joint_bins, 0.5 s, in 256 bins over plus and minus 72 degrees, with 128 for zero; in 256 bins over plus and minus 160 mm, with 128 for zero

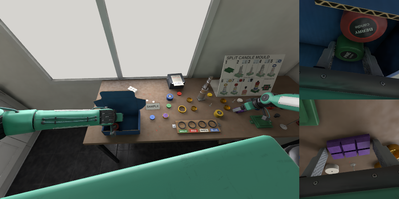R joints 78 86 -124 75 116 -28 -28, 435 -743 15, 33 1 -94, -2 100 0, 88. L joints 71 35 -112 110 32 -62 88, 540 113 26, 46 -8 -89, 18 98 0, 50. Torso joints 725. Base. Head -12 52. Camera 128 -18 709, 60 -13 -79, -21 -98 0

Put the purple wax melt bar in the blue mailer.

128 128 128 128 128 128 127 158 128 128 128 128 128 128 128 98 128 128 128 128 128 128
